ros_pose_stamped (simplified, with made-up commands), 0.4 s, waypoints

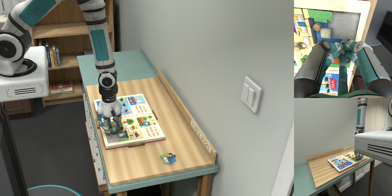R 393 -83 52, 0 0 -100, -65 76 0, 10, tips 0 -13 146, 13 -4 147, 8 11 146, -8 11 147, -13 -4 147. Base. Camera 228 -1215 911, 24 82 -53, 96 -27 1
pose: {position: {x: 0.3931, y: -0.0830, z: 0.0521}, orientation: {x: 0.345, y: -0.939, z: -0.001, w: 0.001}}
gripper: {position: 0.0105}
thumb: {thumb_x: 0.0000, thumb_y: -0.0134, thumb_z: 0.1464}
index: {index_x: 0.0127, index_y: -0.0041, index_z: 0.1470}
middle: {middle_x: 0.0076, middle_y: 0.0106, middle_z: 0.1463}
ring: {ring_x: -0.0077, ring_y: 0.0107, ring_z: 0.1470}
little: {little_x: -0.0127, little_y: -0.0042, little_z: 0.1470}
base: {forward: 0.0000, left: 0.0000, turn_left: 0.000}

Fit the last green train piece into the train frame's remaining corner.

pose: {position: {x: 0.3929, y: -0.0830, z: 0.0522}, orientation: {x: 0.345, y: -0.939, z: -0.001, w: 0.001}}
gripper: {position: 0.0152}
thumb: {thumb_x: 0.0000, thumb_y: -0.0161, thumb_z: 0.1457}
index: {index_x: 0.0146, index_y: -0.0050, index_z: 0.1462}
middle: {middle_x: 0.0085, middle_y: 0.0125, middle_z: 0.1455}
ring: {ring_x: -0.0094, ring_y: 0.0126, ring_z: 0.1462}
little: {little_x: -0.0145, little_y: -0.0052, little_z: 0.1463}
